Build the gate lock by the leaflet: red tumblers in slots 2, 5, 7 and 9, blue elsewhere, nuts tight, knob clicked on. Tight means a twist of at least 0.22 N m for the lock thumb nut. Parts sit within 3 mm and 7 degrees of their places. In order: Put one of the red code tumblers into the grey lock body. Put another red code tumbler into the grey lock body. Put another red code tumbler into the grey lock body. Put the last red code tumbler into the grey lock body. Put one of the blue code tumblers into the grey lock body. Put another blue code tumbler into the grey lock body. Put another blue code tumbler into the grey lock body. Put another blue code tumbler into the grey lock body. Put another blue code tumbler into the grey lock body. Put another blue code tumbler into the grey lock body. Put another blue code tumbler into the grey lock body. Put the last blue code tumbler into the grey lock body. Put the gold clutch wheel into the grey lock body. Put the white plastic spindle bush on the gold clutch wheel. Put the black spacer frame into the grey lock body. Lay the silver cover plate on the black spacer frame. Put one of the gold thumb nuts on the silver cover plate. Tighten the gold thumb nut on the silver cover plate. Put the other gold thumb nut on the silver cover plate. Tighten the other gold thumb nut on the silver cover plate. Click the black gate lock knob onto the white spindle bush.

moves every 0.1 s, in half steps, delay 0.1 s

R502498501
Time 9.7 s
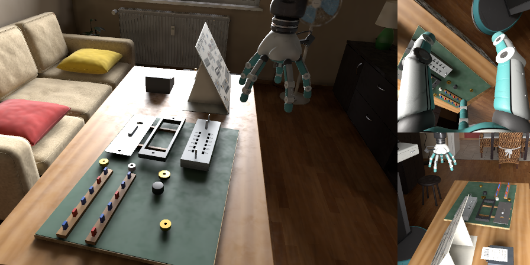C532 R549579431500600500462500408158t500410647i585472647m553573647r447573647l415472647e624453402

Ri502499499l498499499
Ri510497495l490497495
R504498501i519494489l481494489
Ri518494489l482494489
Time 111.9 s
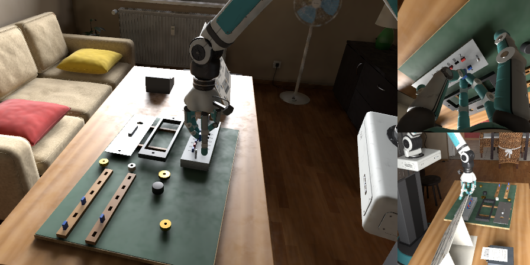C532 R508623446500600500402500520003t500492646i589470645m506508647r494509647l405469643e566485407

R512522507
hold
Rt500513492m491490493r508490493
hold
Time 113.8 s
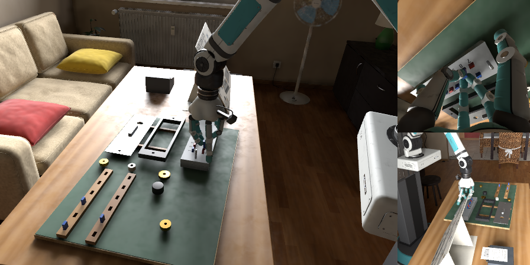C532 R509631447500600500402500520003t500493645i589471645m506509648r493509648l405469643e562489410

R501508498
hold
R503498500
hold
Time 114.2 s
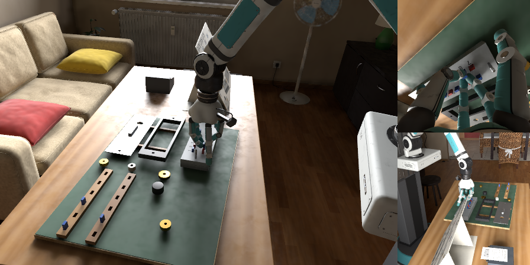C532 R509632447500600500402500520003t500493645i589471645m506509648r493509648l405469643e562490411

R502500501m490490492r509490493
R502504501
R503510500t500510494m493492494r507493494l496499498
R503508500t500503498m498497498r503497498l499500499
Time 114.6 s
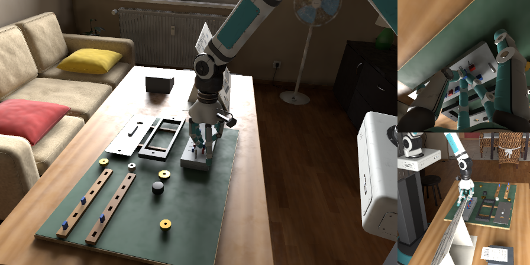C532 R509633447500600500402500520003t500493645i589471645m505510648r493509648l404469643e561491411

R501506498t500499500m501500500r500500499l501500500
Rr500501500
Rt500499500m501501500r500501500l503501502
Rr500501500l501500501
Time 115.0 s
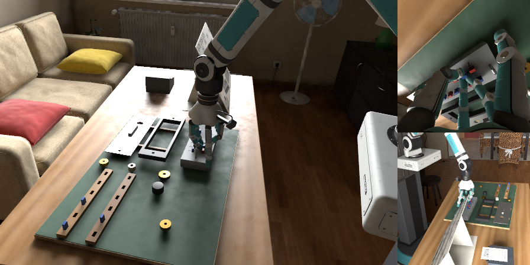C532 R509634447500600500402500520006t500490646i589471645m506510648r492510648l406469643e561491411

Rt500497500i504499498m503504500r499503500l499500500
Rt500492499i511497494m505507499r497506499l491497494
Rt500490500i513496492m507508499r496507499l487496491
Rt500494501i515495490r496507499l491497494
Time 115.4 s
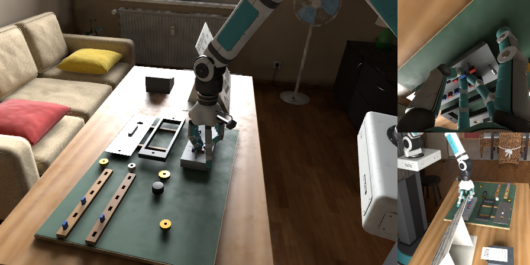C532 R509634447500600500402500520018t500483645i598468641m510515646r490514646l400467640e561491411

Ri512496491m502502500r498502500l490497491
R502498501i510497492l493498494
Rl493498494
R502496501t500499500i504499497m501501501r499501501
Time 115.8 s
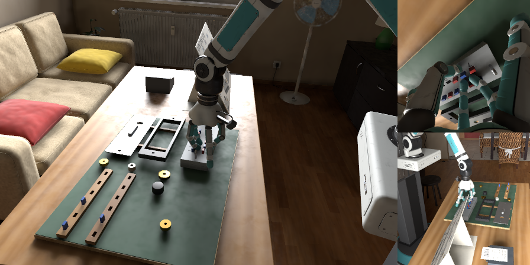C532 R509634447500600500402500520022t500481647i611464631m512516646r489515646l390464631e561491411

R502478501l498499498
R498460496t500498500m501502501r499502501
R483450476m500501500l499500499
R466454456i501500499r500501500
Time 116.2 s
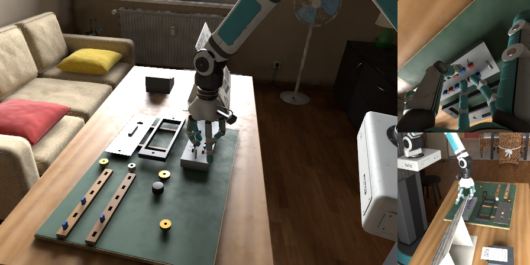C532 R507627445500600500402500520026t500479647i612464630m513517647r488517647l388463629e563488408

R448472436
R439490426
R437498422i502499498
R437498422
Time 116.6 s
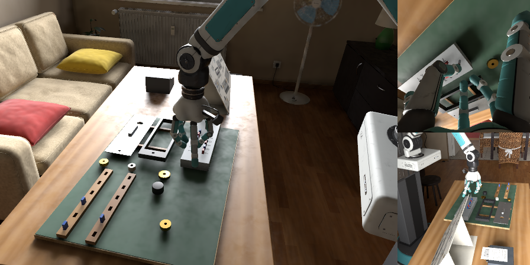C532 R495624431501600500402501520026t500479647i611464631m513517646r488517647l387463629e559488400

R437498422
R437498422
R437500422
R436498424499502502500
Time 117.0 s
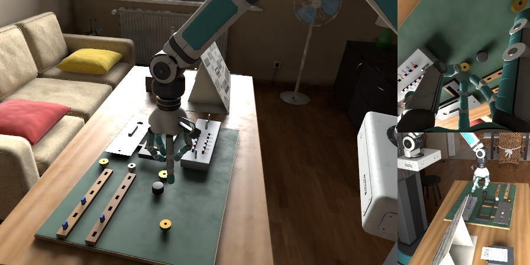C532 R480624414501600500402501520026t500479647i613463629m513517646r488517647l387463629e552491393

R436498424
R437498422
R437498422
R438498423
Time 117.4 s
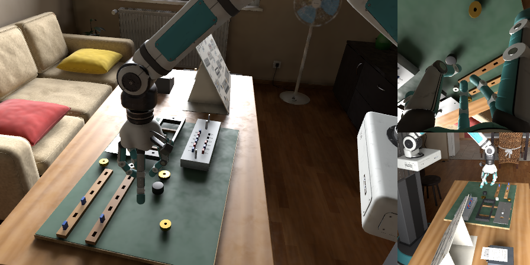C532 R466624397501600500402501521026t500479647i613463629m513517646r488517647l387463629e545497385

R437498425
R437500425
R443512430
R453528440
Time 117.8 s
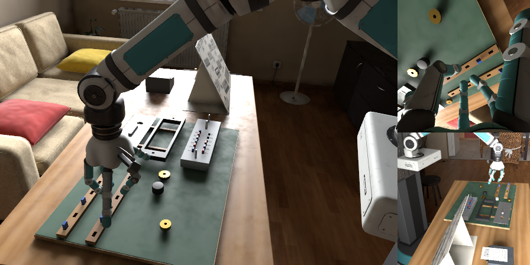C532 R452625381501600500402501521026t500479647i613463629m513517646r488517647l387463629e538507377

R473540466
R490540490
R502524501
hold
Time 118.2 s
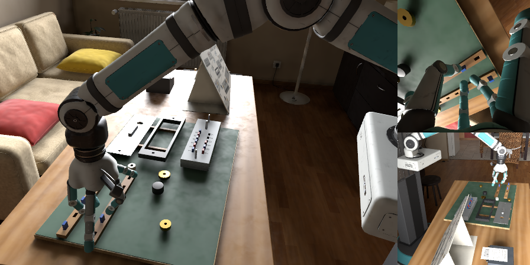C532 R448633376501600500402501521026t500479647i613463629m513517646r488517647l387463629e534514375

hold
R502498501
hold
hold
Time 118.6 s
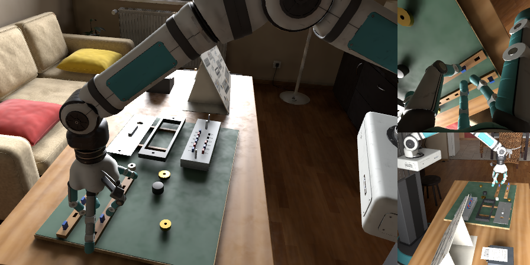C532 R448633376500600500402500521026t500479647i613463629m513517646r488517647l387463629e534514375

hold
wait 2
R503514500
R504526501t500502500m499499500r501498500
R504524501t500505500m497496500r503495500
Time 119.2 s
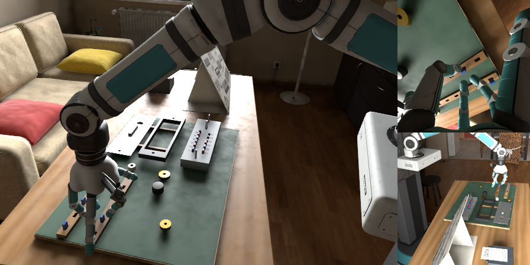C532 R449636376501600500402501521026t500479647i613463629m512517646r488517647l387463629e533516375

R502510501t500505500
Rt500505500m497496500r503495500
Rt500505500m497496500r503495500
Rt500505500m497496500r504495500
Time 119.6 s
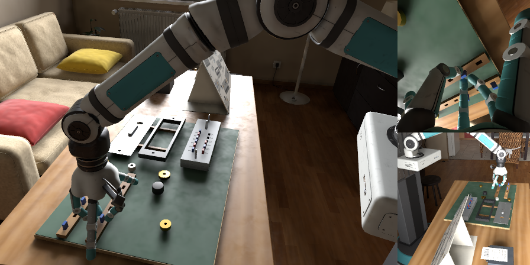C532 R448638376500600500402500521013t500486647i613463629m509513647r491512647l387463629e533517375

Rt500505500m497496500r504495500
Rt500505500m497495500r504495499
Rt500505500m496495500r505494502
Rt500502499m497497499r502497498
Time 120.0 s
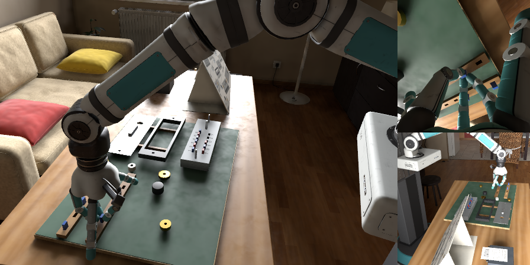C532 R448638376500600500402500521005t500490648i613463629m507509648r494508650l387463629e533517375

Rt500506496i499500501m496495496r505493494l502500501
Rt500511493i496501504m493492493r508489489l506502505
Rt500515491i493502506m492490492r509488489l506502505
Ri493503506l506502505
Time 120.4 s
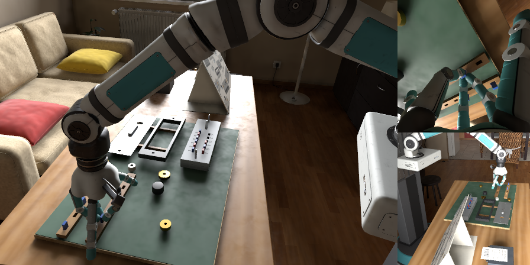C532 R448638376500600500402500521003t500491647i609464632m507508647r494507648l392465633e533517375

Ri494502505m493491493l506502505
Rt500513492i494502505l506502505
R503496502i494502504l506502504
Ri495502504l506502504
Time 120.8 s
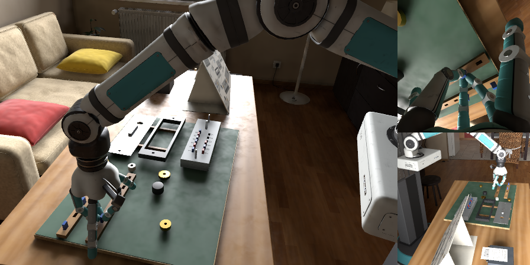C532 R448638376500600500402500521003t500491647i602467638m507508647r494507647l398467638e533517375

Rl507502504
Ri496501502l507502504
Ri499500500l507502504
R502486501l506502503
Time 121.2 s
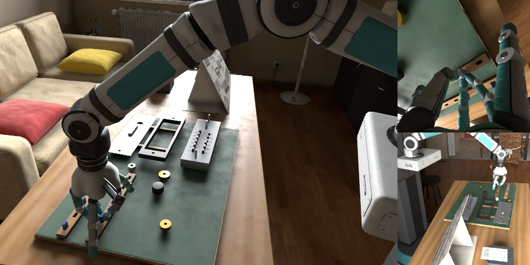C532 R449638376500600500402500521003t500491647i597468642m507508647r494508647l406469643e533517375

R502466501i497501502
R503446502
R506432505
R518436519
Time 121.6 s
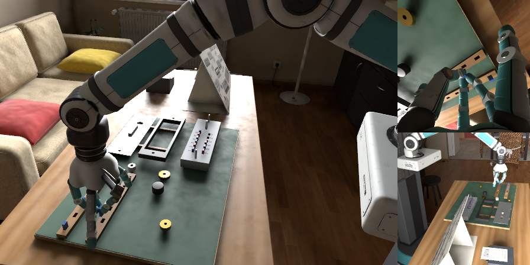C532 R449628376500600500402500521003t500491647i595469643m507508647r494508647l410471645e536511376

R534450544
R552472567
R562486580
R567496583
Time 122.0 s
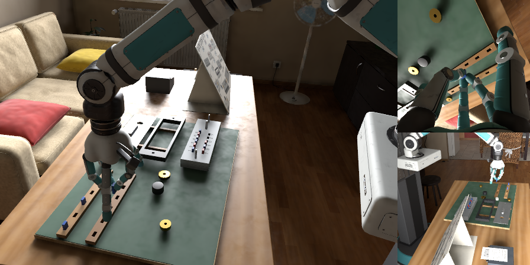C532 R458621389500600500402500521003t500491647i594469643m507508647r494508647l410471645e542500381

R565498585
R565498585
R565498585t500513492i501500499m493492494
R567498583
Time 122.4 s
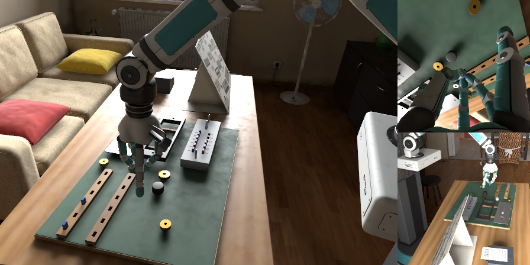C532 R472621407500600500402500521003t500491647i594469643m507508647r494508647l410471645e549493390

R565498585
R567498586i498501501r509487491
R567498586
R567498583
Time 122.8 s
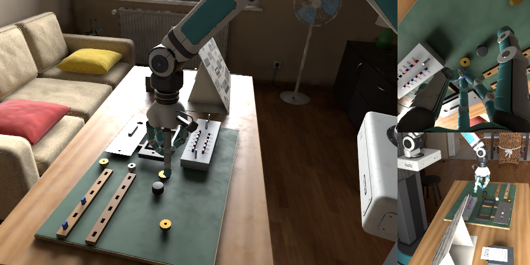C532 R486621425500600500402500521003t500491647i593470644m507508647r494508648l410471645e556489398

R567498583i498501501
R565498585
R565498585
R565498585i498500501
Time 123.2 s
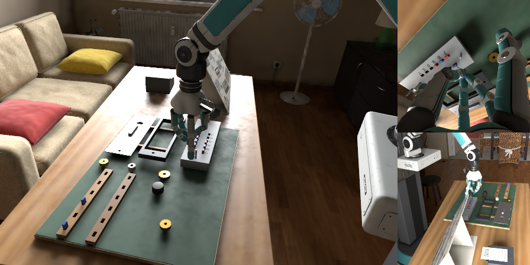C532 R500621443500600499402500521003t500491647i592471644m507508647r494508648l410471645e562487406

R565500582
R553510568
R535524543
R517526521
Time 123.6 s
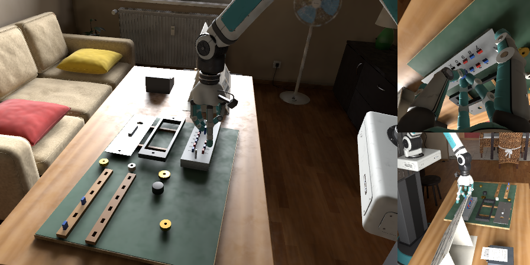C532 R511624457500600499402500521003t500491647i590471645m507508647r494508648l410471645e566488413

hold
hold
R501498498
hold
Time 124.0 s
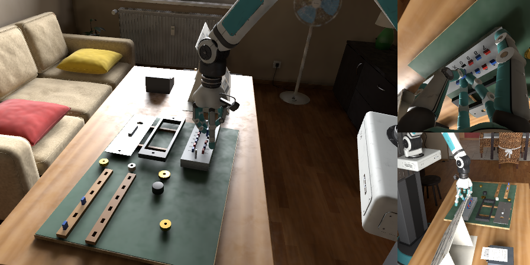C532 R511626458500600500402500521003t500491647i590471645m507508647r494508648l410471645e566489414

hold
R503498500
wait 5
R501500498
Rm494493495r509486490
hold
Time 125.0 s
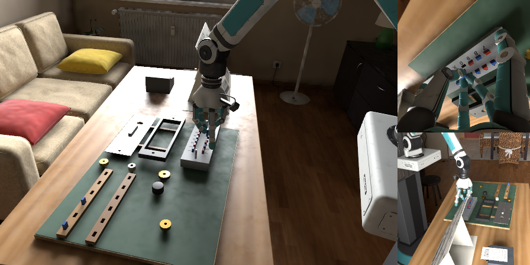C532 R511626458500600500402500521003t500491647i590471645m507509647r494507648l410471645e566489414

hold
R501510498500496500500
R500520497500494500500
R500522497
R501516498
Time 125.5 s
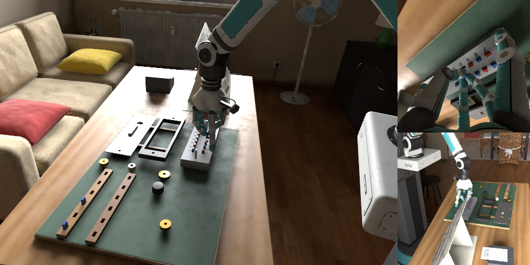C532 R511629458501600500402501518003t500491647i590471645m507509647r494507648l410471645e564491415

R503514500
R503512500
hold
hold
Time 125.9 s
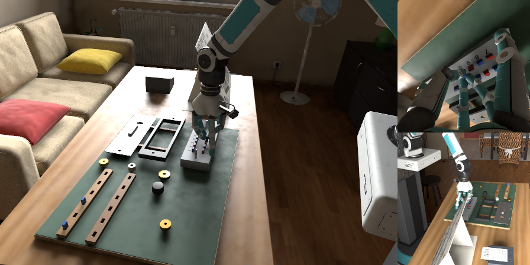C532 R511632458500600500402501518003t500491647i590471645m507509647r494507648l410471645e563492416

hold
R503506500
R503512500t500510494m495495497r507489493
R500510500t500503498m498498499r503496498
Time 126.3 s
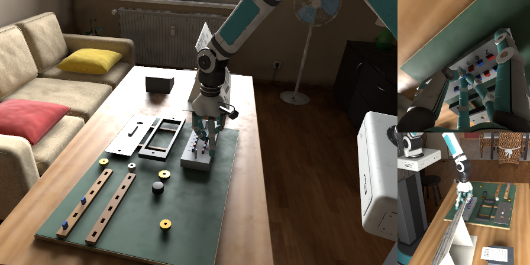C532 R511633458500600500402500518003t500491647i590471645m507509647r494507648l410471645e563493416

R500504500t500499500m501500500r500501500
Rm500501500
Rm500501500r499502500
Rt500500499m500501499
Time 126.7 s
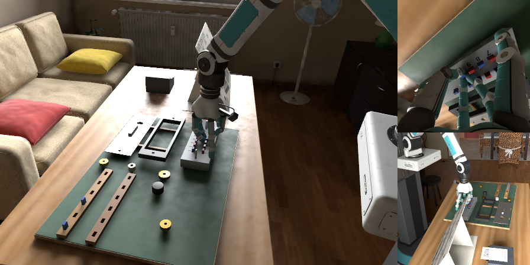C532 R511634458500600500402500518006t500489647i590471645m508509647r494508647l410471645e562493416

Rt500498499m501503499r498504500
Rt500494499i508498496m503506500r495508500l492498496
Rt500491499i513496492m503506500r493510499l485495491
Rt500494500i513496492m502504500r493510499l484495490
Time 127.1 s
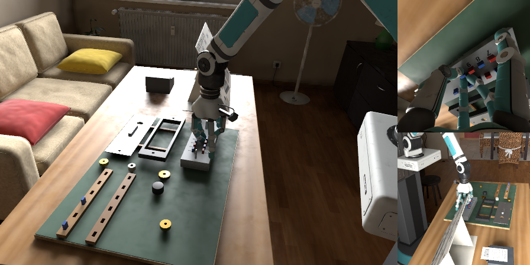C532 R511634458500600500402500518014t500485646i594470643m509512646r492512646l406470643e562493416

Rt500498500i511496492r496505500l486495490
Ri510496492l491497493
Ri508497493l494498495
R500496500t500499500i506498494m501501500r498504502l497499497
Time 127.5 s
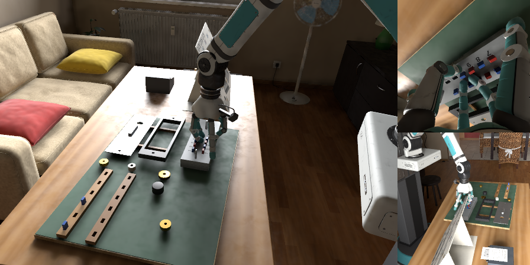C532 R511634458500600500402500518022t500481646i608465633m511515646r488515645l390464632e562493416

R501476498r498504502
R497456495t500498500m501502500r498505502
R476450476r500501501l497499498
R452456454r501499500
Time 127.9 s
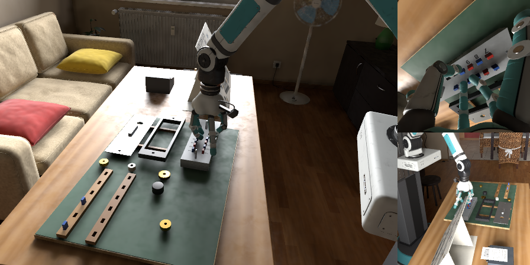C532 R510628457500600500402500518027t500479646i612463629m512516646r486519647l390464631e564490413

R432474438r501498500l498499498
R422490428l499500499
R419498425
R419498425499502502500
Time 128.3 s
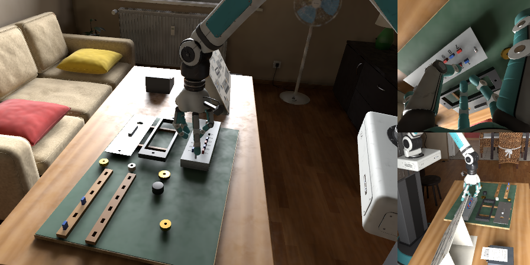C532 R495624443501600500402501518026t500479646i612463629m512517646r487518647l387463629e557491405

R420500427
R420498427
R420498427
R419498425
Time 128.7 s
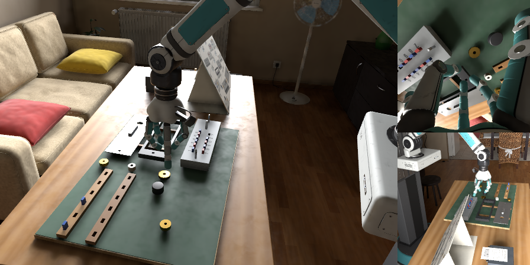C532 R477624427501600500402501519026t500479646i612463629m512517646r487518647l387464629e549497398

R419500425
R420498427500502500500
R419498428
R419498428
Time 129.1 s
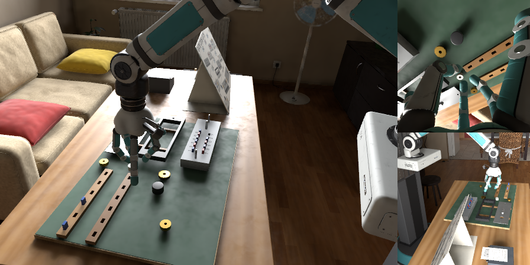C532 R459624411501600500402501520026t500479646i612463629m512517646r487518647l387464629e540506391

R420498427
R422500428
R425510433
R435524441499502502500
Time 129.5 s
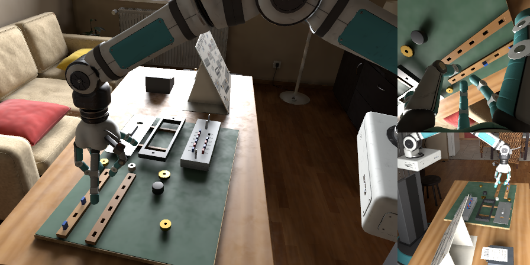C532 R441624396501600500402501520026t500479646i612463629m512517646r487518647l387464629e531521384

R460538463
R487544487
R500528500
hold
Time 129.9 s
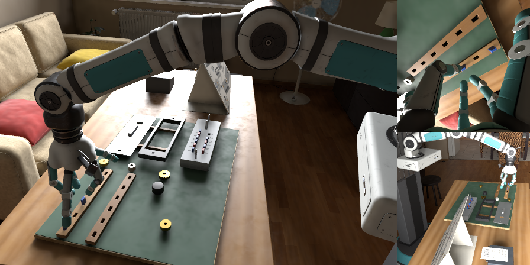C532 R433633389501600500402501521026t500479646i612463629m512517646r487518647l387464629e528533382

R504498501
R504498501
hold
hold
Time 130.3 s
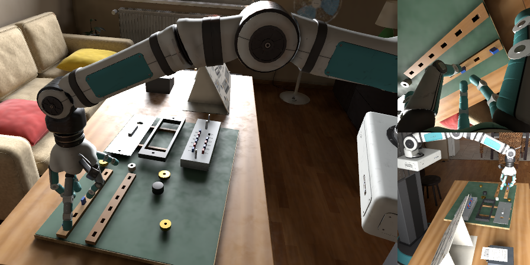C532 R433633389501600500402501521026t500479646i612463629m512517646r487518647l387464629e528533382

hold
hold
R503496502
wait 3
R504514501
R503528502t500501501m500499501r501498500
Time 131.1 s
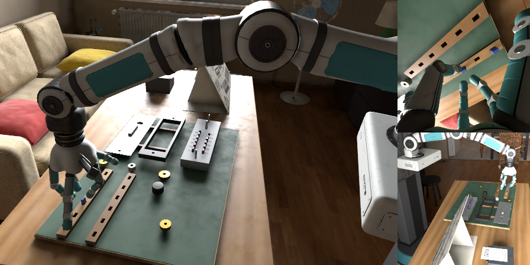C532 R433633389501600500402501521026t500479646i612463629m512517646r487518647l387464629e528533382

R503524502t500504501m498496501r503496500
R503510502m497496500r503496500
R504502501t500506500m496495500r503495500
Rt500506499m496495499r503495499
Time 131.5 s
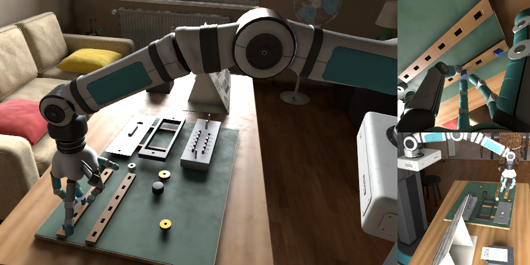C532 R433638389501600500402501521019t500483647i612463629m510514647r490514647l387464629e527536382

Rt500506499m496495499r504495499
Rt500505500m496495500r504496500
Rt500504500m497496500r503496500
Rt500505500m496495500r503496500
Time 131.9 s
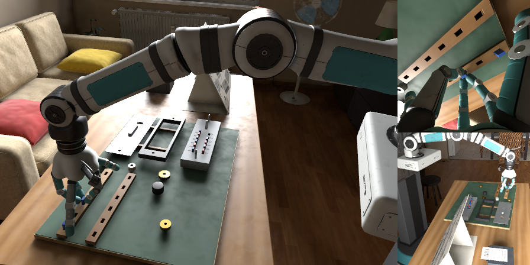C532 R433638389501600500402501521007t500489647i612463629m507509648r493510647l387464629e527536382

Rt500502498m497497498r502498498
Rt500507495i499501501m495493494r505494495l503501503
Rt500512492i497501503m493490492r507491493l506502505
Rt500513492i494502505m492490492r508490493l506502505
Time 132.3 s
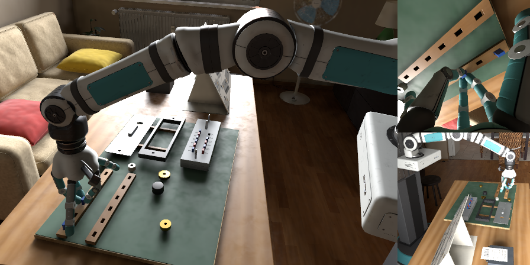C532 R433638389501600500402501521004t500490646i612464629m506508647r493508647l388464630e527536382

R503492500i494502505l506502505
R503474500i494502505l506502505
R503454502i494502505l506502505
R506436505i494502504l506502504
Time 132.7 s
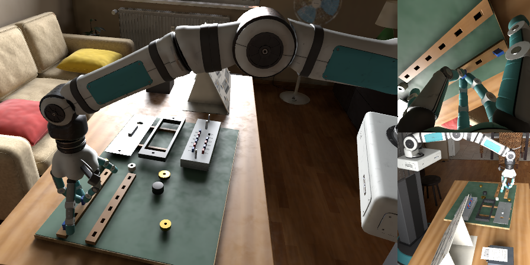C532 R433635389501600500402501521003t500491646i605466635m506507647r493508647l396466636e528532382

R513428510i494502504r508491493l506502504
R535442530i494502504l507502504
R557464553i494502504l507502504
R574482571500500500500i494502504l506502503
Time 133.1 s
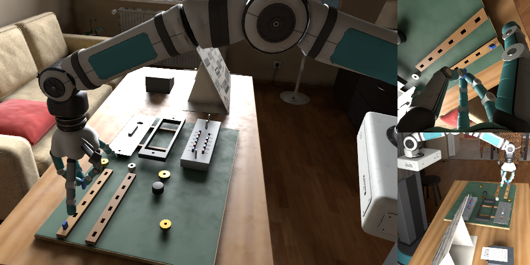C532 R438623394500600500402500521003t500491646i598468640m506507647r493508647l404469641e533518385

R580492573i494502504l505502503
R583496576i494502503l504501502
R583498576
R582498577
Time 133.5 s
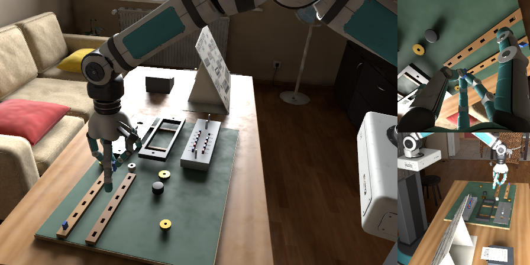C532 R455621409500600500402500521003t500491646i591470644m506507647r493508647l409471645e541504392

R582498577
R582498577
R583498576
R583496576
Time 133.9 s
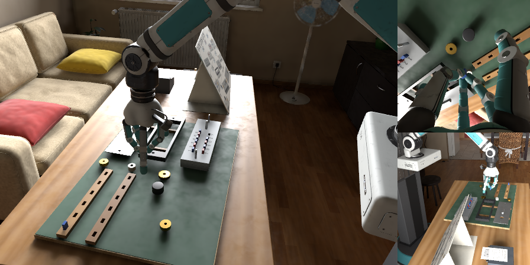C532 R472621426500600500402500521003t500491646i589471645m506507647r493508647l410471645e550496399

R580496576
R580498576
R583500576
R583498576
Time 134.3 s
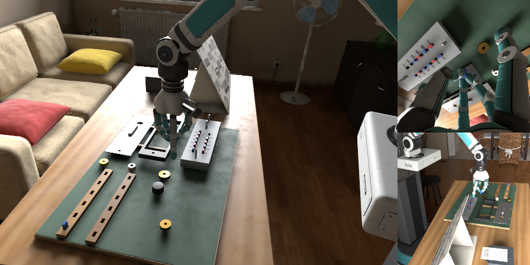C532 R489621442500600500402500521003t500491646i589471645m506507647r493508647l410471645e558491406

R583498576500498500500
R581498575
R577502571
R554516551
